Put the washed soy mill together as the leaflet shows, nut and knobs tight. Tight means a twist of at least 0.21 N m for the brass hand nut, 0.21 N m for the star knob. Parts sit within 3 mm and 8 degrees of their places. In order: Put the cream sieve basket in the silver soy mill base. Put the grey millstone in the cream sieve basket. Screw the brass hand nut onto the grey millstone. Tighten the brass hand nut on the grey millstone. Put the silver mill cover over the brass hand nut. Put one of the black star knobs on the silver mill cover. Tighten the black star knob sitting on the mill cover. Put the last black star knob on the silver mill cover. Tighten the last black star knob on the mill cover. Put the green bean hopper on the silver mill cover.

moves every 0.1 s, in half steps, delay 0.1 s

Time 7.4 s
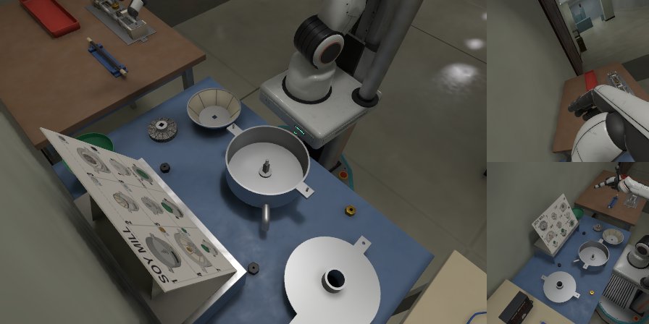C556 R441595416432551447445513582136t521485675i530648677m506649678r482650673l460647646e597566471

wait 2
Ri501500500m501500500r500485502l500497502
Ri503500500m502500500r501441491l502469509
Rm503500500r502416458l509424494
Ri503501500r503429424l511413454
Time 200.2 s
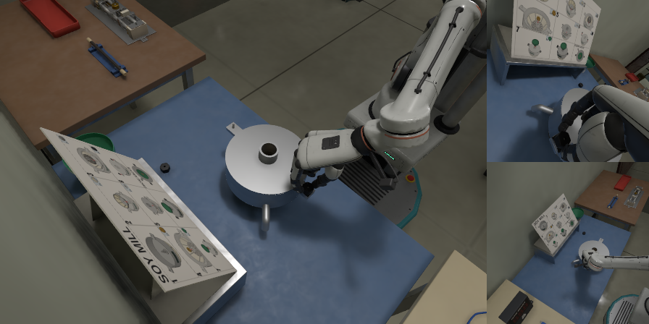C556 R553682351500600500402500519007t510547677i533586679m510563599r486558588l469558579e638589434

Rt514514495i494486495
Rt512516495i496485495
Rt504499500i496500500
Rt502497500i499503500
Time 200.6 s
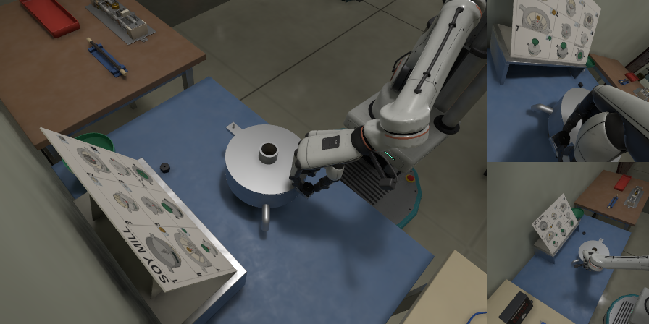C556 R553682351500600500402500519011t520543677i522589678m510563599r486558588l469558579e638589435

Rt500495500i500505500
Rt497497500i503503500
Rt490500500i509500500
Rt484505500i516495500
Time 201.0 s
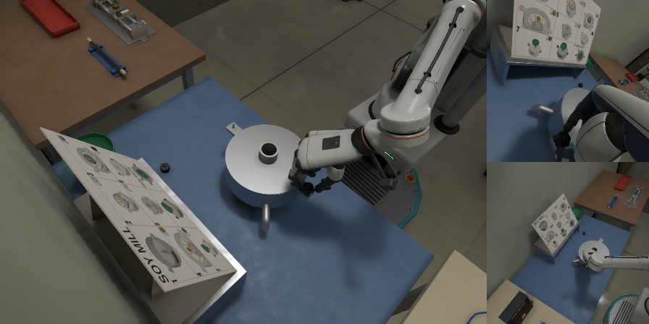C556 R553682351500600500402500519018t517539677i525593678m510563599r486558588l469558579e638589434

Rt483509500i517491500
Rt490510499i510491499
Rt500512499i500489498
Rt509514498i493486496
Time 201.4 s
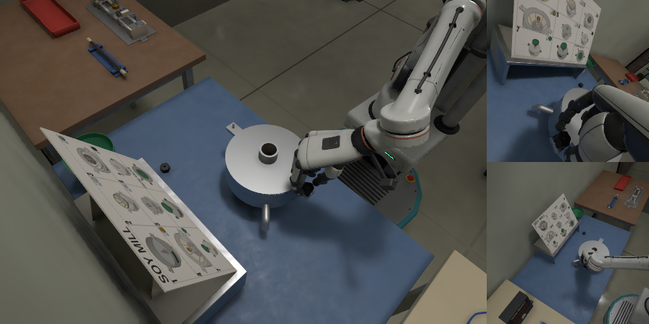C556 R553682351500600500402500519004t501548676i542584678m510563599r486558588l469558579e638589434

Rt512514498i492485496
Rt513508500i494489497
Rt513508499i494489496
Rt514508498i493489495
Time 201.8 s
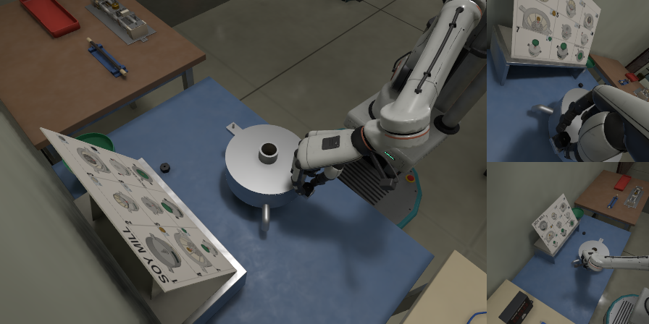C556 R553682351499600500402500519000t505551677i538582678m510563599r486558588l469558579e638589434

Rt514509497i492489495
Rt515510496i492488494
Rt515512496i492487495
Rt515514496i493486495
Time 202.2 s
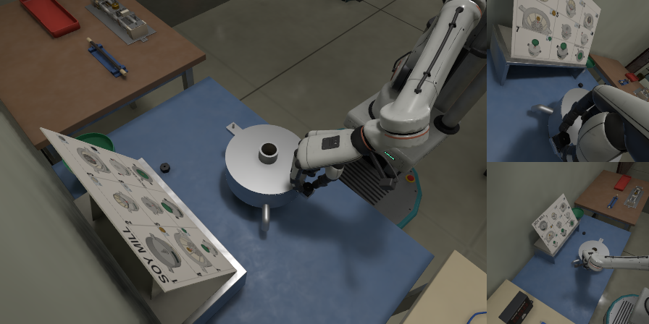C556 R553682351499600500402500519008t511546676i531587678m510563599r486558588l469558579e638589434

Rt513515495i495485495
Rt511516495i498485495
Rt503498500i498502500
Rt501495500i499505500
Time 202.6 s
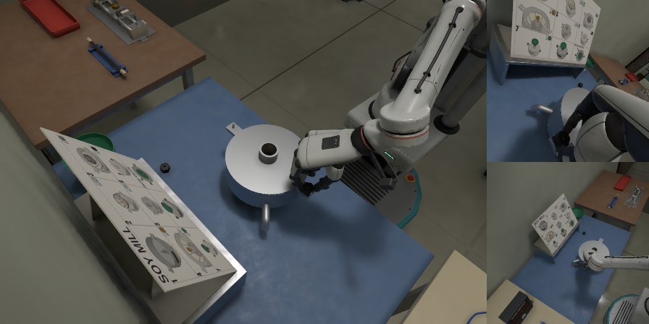C556 R553682351499600500402499519011t521543677i522588678m510563599r486558588l469558579e638589435

Rt499495500i501505500
Rt493498500i507502500
Rt486503500i514497500
Rt482508500i517492500
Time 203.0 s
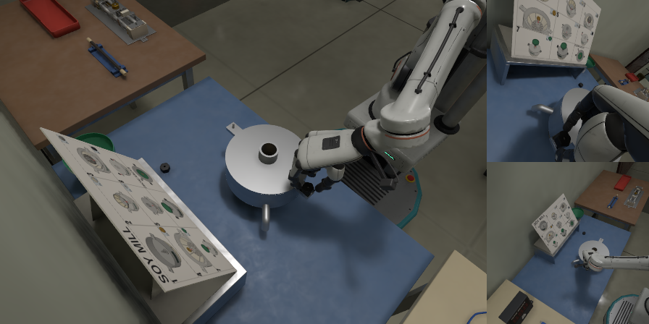C556 R553682351500600500402500519018t517539677i526593678m510563599r486558588l469558579e638589434

Rt486510499i513491499
Rt496511499i504490499
Rt506513499i496488497
Rt512515499i492485496
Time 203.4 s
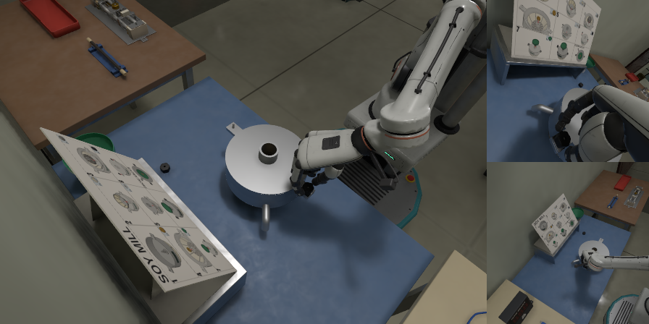C556 R553682351500600500402500519001t502550676i541582678m510563599r486558588l469558579e638589434

Rt513509500i493488497
Rt513508499i494489496
Rt514508498i494489495
Rt514509497i492489495
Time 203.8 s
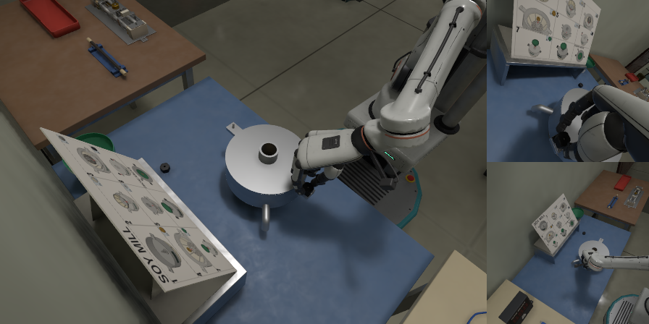C556 R553682351500600500402500519001t506550677i538583678m510563599r486558588l469558579e638589434

Rt515510497i492489495
Rt515511496i491488495
Rt515513496i493486495
Rt514515495i494485494
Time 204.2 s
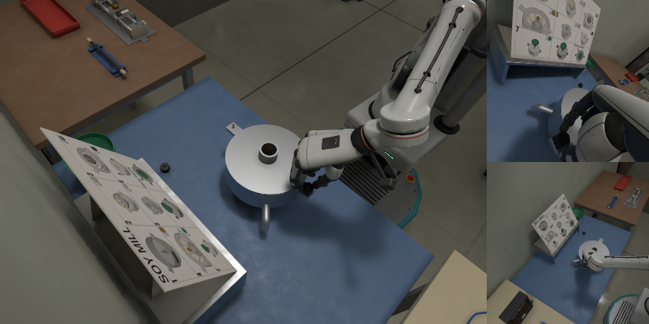C556 R553682351499600500402499519010t514544677i528588678m510563599r486558588l469558579e638589435

Rt512516495i497485495
Rt504499499i496501499
Rt501496500i498504500
Rt500495500i500505500
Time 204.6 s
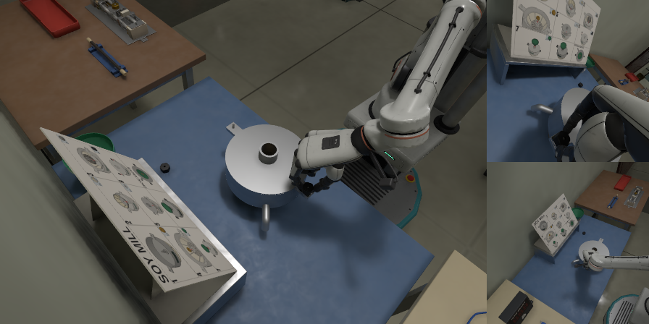C556 R553682351499600500402500519014t521541676i522591678m510563599r486558588l469558579e638589435

Rt496497500i504503500
Rt488501500i511499500
Rt482506500i516494500
Rt483510500i516491500
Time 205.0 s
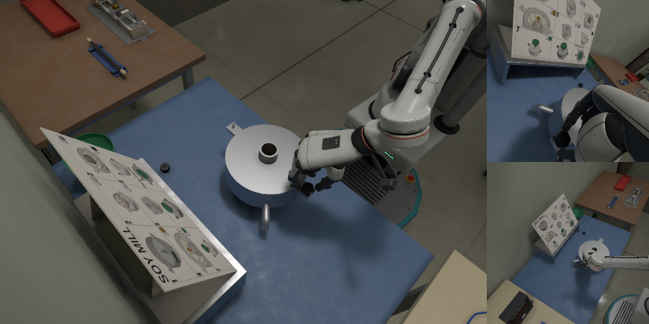C556 R553682351500600500402500519017t513539677i530592678m510563599r486558588l469558579e638589434

Rt492510499i508491499
Rt503512499i499488498
Rt511514498i493485496
Rt512514498i492485495
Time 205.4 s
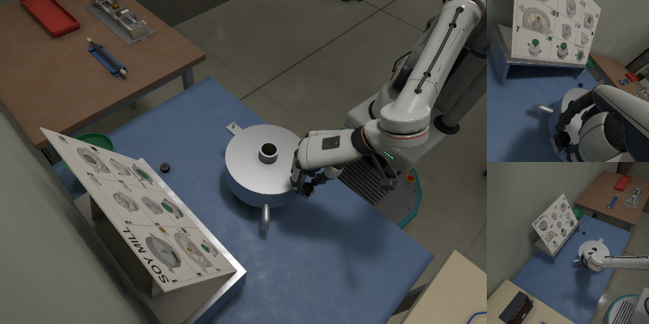C556 R553682351500600500402500519000t503552676i540582678m510563599r486558588l469558579e638589434

Rt513508499i493489496
Rt514508499
Rt515508498i493489495
Rt515509497i492488495
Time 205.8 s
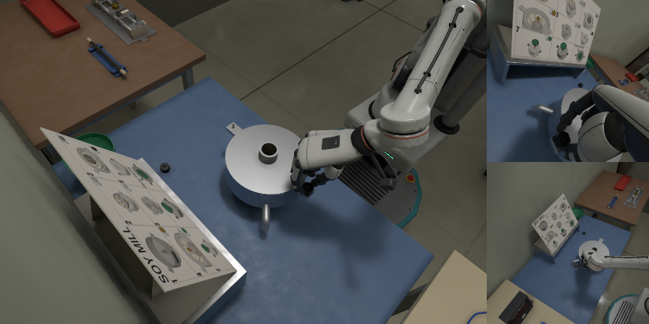C556 R553682351499600500402500519002t506550676i537584678m510563599r486558588l469558579e638589434

Rt515511497i491488495
Rt515512496i493487495
Rt514514496i494486495
Rt512516495i496485495
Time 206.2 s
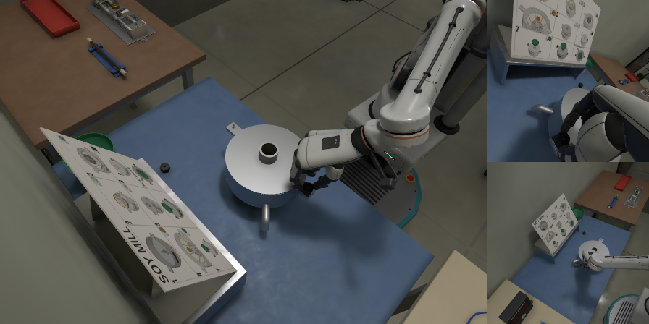C556 R553682351500600500402500519010t516544677i528588679m510563599r486558588l469558579e638589435

hold
Rt502497499i498502499
Rt500495500i499505500
Rt498495500i502505500
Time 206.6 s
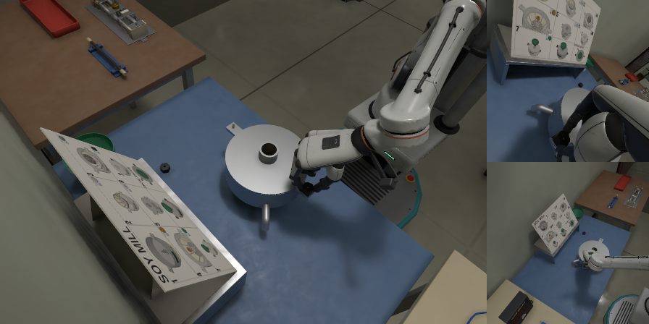C556 R553682351500600500402500519013t521542676i522590678m510563599r486558588l469558579e638589435

Rt491499500i508502500
Rt484504500i514496500
Rt482509500i517491500
Rt488510500i512490500
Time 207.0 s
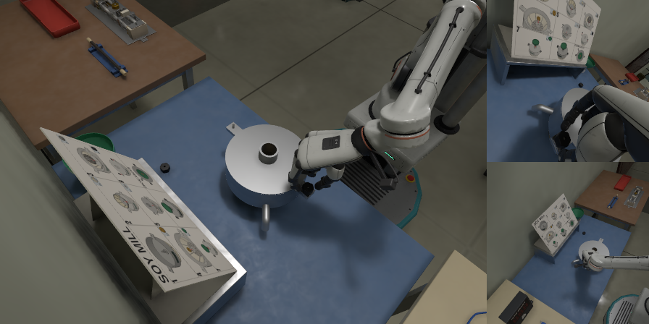C556 R553682351500600500402500519015t509541677i534591678m510563599r486558588l469558579e638589434

Rt499511499i503490498
Rt508514499i494487497
Rt512515498i491485496
Rt513508500i493488497
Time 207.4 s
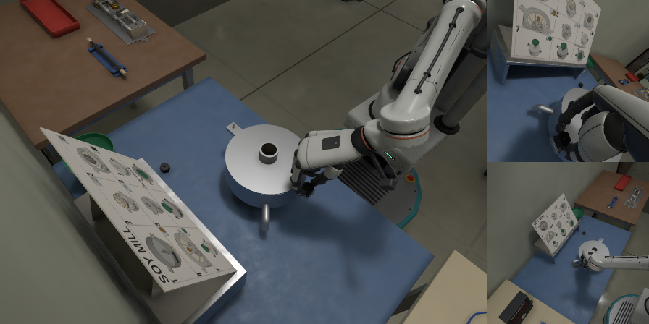C556 R553682351500600500402500519000t504552677i540582678m510563599r486558588l469558579e638589434

Rt513508499i494489496
Rt514509498i494489495
Rt513510497i492489495
Rt514511496i492488494
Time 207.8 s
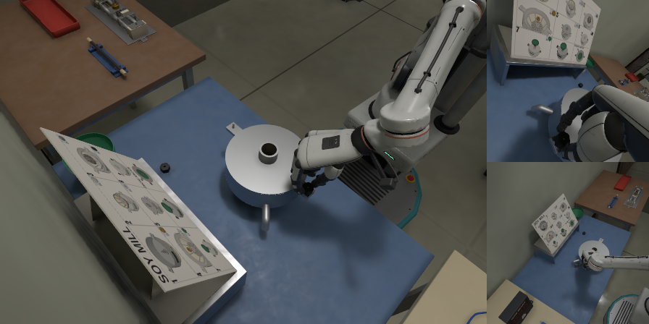C556 R553682351500600500402500519004t508549677i536584679m510563599r486558588l469558579e638589435

Rt514512495i492487494
Rt514514495i493486494
Rt512515495i494485495
Rt511516495
